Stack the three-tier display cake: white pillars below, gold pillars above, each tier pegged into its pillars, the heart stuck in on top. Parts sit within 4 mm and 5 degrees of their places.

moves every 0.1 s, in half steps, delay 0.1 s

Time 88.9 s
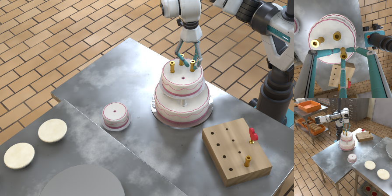C548 R530764528506600501600494500028t500480699i518510700m482510699e511710613

R504494499
R504490499
R504478499
R503460500
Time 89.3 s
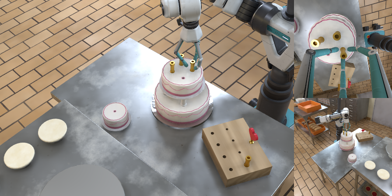C548 R530763528506600501600494500032t500478699i520511700m481511699e511710613

R505436493e511472491
R511414483
R523410459
R539424431
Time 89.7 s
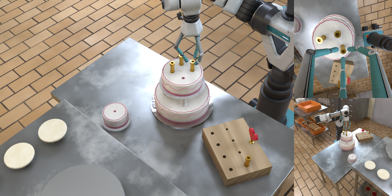C548 R531753526506600500600494500032t500478699i520511700m481511699e514703609

R551452405
R558480389501500502500
R561506383500500503500e520476390
R561524383e521486394
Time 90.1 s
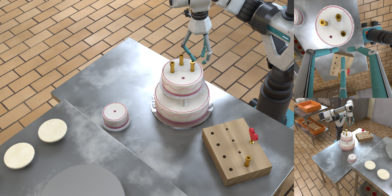C548 R539745511505600501600495500032t500478699i520511700m481511699e517697590

R558538386
R558546389497500503500
R556552390
R558556391498500504500
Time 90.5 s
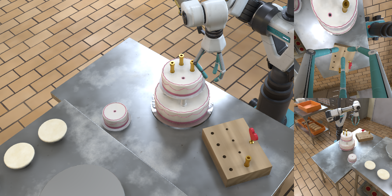C548 R549752491504600501600496500032t500478699i520511700m481511699e521696572

R556560393
R555564394
R554566397
R554566397497500503500
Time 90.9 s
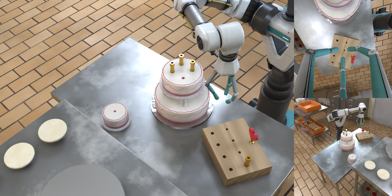C548 R558762472503600501600497500032t500478699i520511700m481511699e528700553

R554566397
R554568397498500504500
R554568397
R556568398
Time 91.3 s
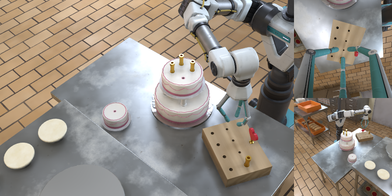C548 R565773457501600501600499500032t500478699i520511700m481511699e534704540

R551560405
R543554417
R534542435497500503500
R525530455
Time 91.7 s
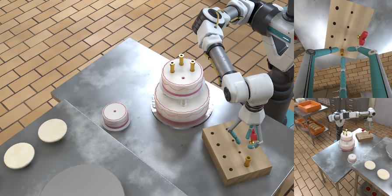C548 R574785439501600501600499500032t500478699i520511700m481511699e548714523

R517516473
hold
R505500496
hold
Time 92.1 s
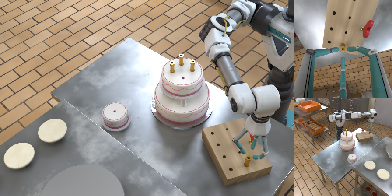C548 R577788434500600500600500500032t500478699i520511700m481511699e551716520

hold
R501516502
R501536502
R501558502
R501566502t500501501i497498500m502499500
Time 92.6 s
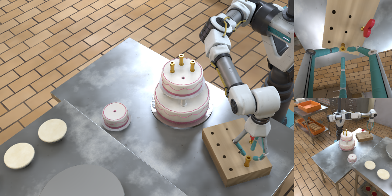C548 R577792434500600500600500500032t500478699i520511700m481511699e550718520

R503558503t500504501i495497500m504498500
R503542503t500504500m504498500e496520495
R501522502t500506500i495497500m504498500e499510498
Rt500506500i495497500m504498500
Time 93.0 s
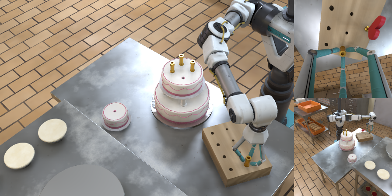C548 R577801434500600500600500500022t500482700i515508700m485509699e549722519

Rt500505500i495497500m504498500
Rt500506500i495497500m504497500
Rt500501499i500500499m504497500
Rt500502499i497498499m501499500
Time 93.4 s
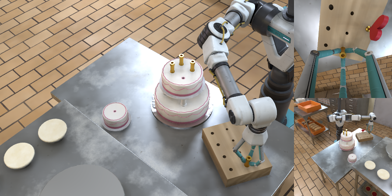C548 R577802434500600500600500500013t500487700i511507700m489507700e549722519

Rt500508497i490494496m507496497
Rt500512496i485491494m512493495
Rm512493495
hold
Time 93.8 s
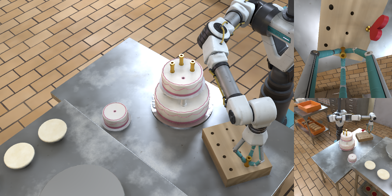C548 R577802434500600500600500500011t500488699i510507700m490506699e549722519

Rt500510497i487491495
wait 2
R503478500
R503452500
R503420503
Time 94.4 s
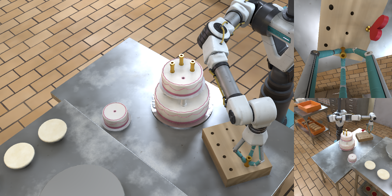C548 R577801434500600500600500500011t500488699i510507700m490506699e550720519

R500400506
R491386518
R482384531
R468388553
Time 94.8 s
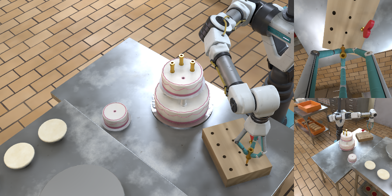C548 R576784435500600500600500500011t500488699i510507700m490506699e550712523

R457398570
R446412585
R439424596i488490495m512494495
R436436601
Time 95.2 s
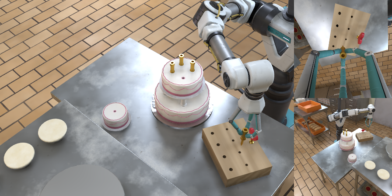C548 R568767447500600499600500500011t500488699i510507700m490506699e541702535

R431444605
R430450606
R431454608e444478602
R431458608
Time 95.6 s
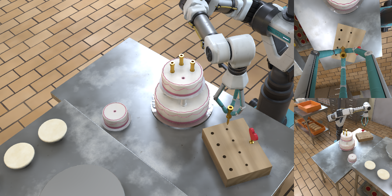C548 R556758465500600499600500500011t500488699i511506700m491507699e529697553

R431460608
R431462608
R431466608
R431470608
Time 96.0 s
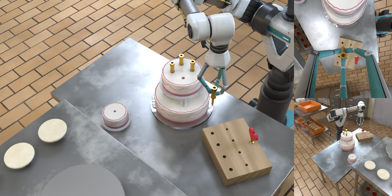C548 R543751483500600499600500500011t500488699i511506700m491507699e522696572

R430474609t500509497i486491494m510493495
R428482610e474510606
R431488608
R439496598
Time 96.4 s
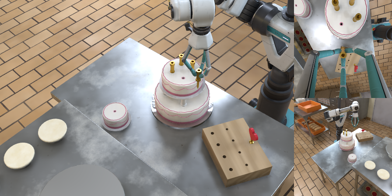C548 R532748500500600499600500500011t500488699i511506700m490506699e517697586

R449504582
R465512555
R482516531
R495512512
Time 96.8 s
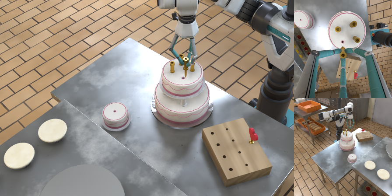C548 R521749516500600499600500500011t500488699i510506700m490506699e514701602

hold
hold
hold
hold
hold
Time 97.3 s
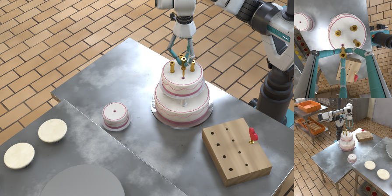C548 R521750517500600500600500500011t500488699i510506700m490506699e514701602

R503510503
R502524506
R500538506
R501546502
R502550499
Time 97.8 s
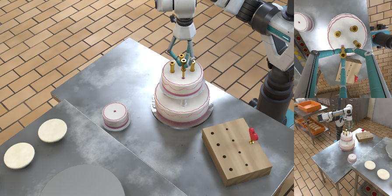C548 R521755517500600500600500500011t500488699i510506700m490506699e513704603

R503550497
R503540497
R504528499t500507498i490494496m508494497
Rt500502499i496498499m503498499
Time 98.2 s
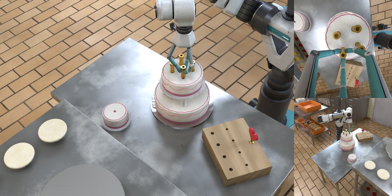C548 R520763517500600500600500500011t500488699i510506700m490506699e511707604

Rt500499500i501500500m499500500
R503498500t500499500i501501500m499501500
Rt500499500i502501500m499501500
Rt500498500i502501500m498501500
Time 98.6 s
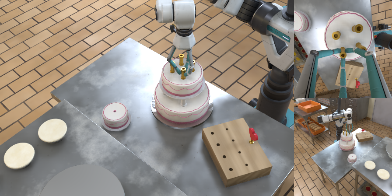C548 R521764517500600500600500500015t500486699i512507700m488507699e511708604

Rt500495500i506503500m495503500
Rt500492500i507504500m493504500
Rt500494500
hold
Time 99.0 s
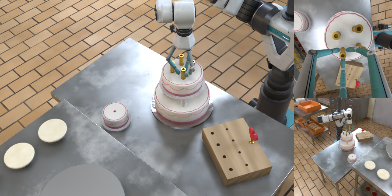C548 R520764517500600500600500500029t500479699i518511700m482511699e511708604

R503496500
R503492500
R503478500
R504460499
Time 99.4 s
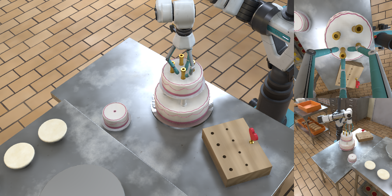C548 R520763517500600500600500500032t500478700i520511700m481512699e511707604

R499436498e512474495
R489412496e517464489
R466406494
R440422491
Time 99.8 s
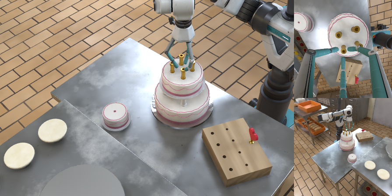C548 R518750517500600500600500500032t500478700i520511700m481512699e514702602

R413458487e510480481
R395496484e503494482
R391530485t500494500i505503500m495502501e495510481
R393556485t500489500i509505500m490505501
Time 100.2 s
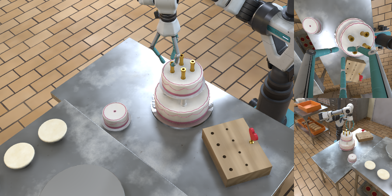C548 R502747514501600500600499500035t500476700i521512700m480512699e515700599

R396574485t500485500i513507499m486508500
R402584486t500484500i514508500m485509500
R406588488t500484500i515509500m485509500
R410592487t500484500i515509500m485508500
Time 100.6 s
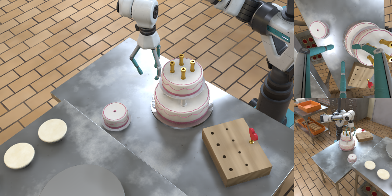C548 R484761512501600500600499500077t500455700i539522700m461523700e511707595

R410594487t500484500i515509500m485508500
R413596487t500483500i515508500m485508500
R416596487t500485500i513508500m487508500
R416596487
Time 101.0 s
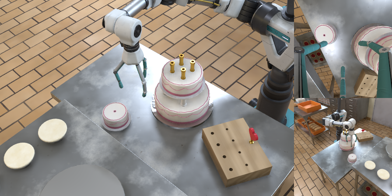C548 R468778509501600500600499500121t500432700i558533700m442533700e508716589

R416596487
R417596489
R423590489
R433578491
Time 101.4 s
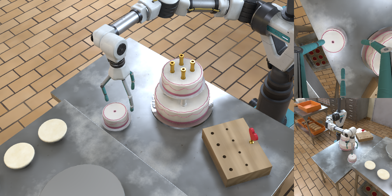C548 R453795507501600500600499500129t500429700i561536700m439536700e507726579

R448560494
R465542496
R480524498
hold
